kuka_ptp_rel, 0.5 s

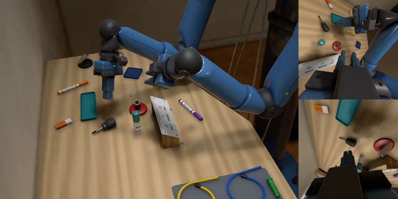R joints 16 12 116 24 -110 74, 532 -256 918, 37 29 -88, -90 -13 -42, 2. L joints -28 15 119 42 -99 12, 428 -136 1008, 4 -77 -63, -62 -52 59, 20. Torso joints 629. Base. Camera 958 630 1681, -43 -64 -63, -79 60 -7

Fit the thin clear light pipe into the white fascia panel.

R: PTP_REL {A1 11.51, A2 -21.18, A3 18.19, A4 19.27, A5 11.14, A6 13.05}
R: GRIP(0.0)
L: PTP_REL {A1 -3.71, A2 0.00, A3 -5.56, A4 -2.61, A5 6.02, A6 -1.49}
